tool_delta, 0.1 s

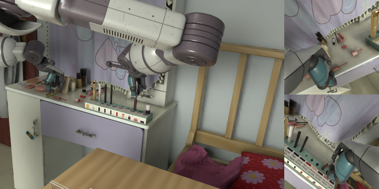R 13 447 1258, 10 99 7, 32 -10 94, 10, tips 24 36 133, 26 80 135, 9 55 93. L -412 512 1414, -1 100 -3, -38 -3 -92, 13, tips 24 -33 133, 26 -80 135, 8 -54 93. Base. Camera 551, 3 33 94, 100 -8 0

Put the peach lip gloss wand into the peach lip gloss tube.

R500500500500500500499t500499500i500501500m500500500 L499493502503500498498t500498500i500500500m500500500 B500500500
